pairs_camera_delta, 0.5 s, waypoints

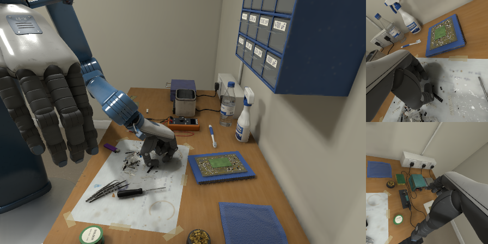R -207 9 409, -4 89 46, 71 35 -61, 136, tips 21 -15 175, 30 148 177, 6 149 178, -18 150 173, -40 147 146. L -85 152 867, -4 89 46, -79 25 -55, 2, tips 24 -49 155, 25 -84 158, 9 -62 106, -14 -57 94, -30 -55 85. Camera 538, 4 -89 -46

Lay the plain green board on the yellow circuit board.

R: position x=+0 y=+0 z=+0 rotation rx=+0.0 ry=+0.0 rz=+0.1 | L: position x=-6 y=-2 z=-10 rotation rx=+0.8 ry=-9.7 rz=-4.6 grip=+24 thumb thumb_x=-1 thumb_y=+16 thumb_z=+0 index index_x=-2 index_y=-16 index_z=-1 middle middle_x=+0 middle_y=+0 middle_z=+0 ring ring_x=+0 ring_y=+1 ring_z=+0 little little_x=+0 little_y=+0 little_z=+0
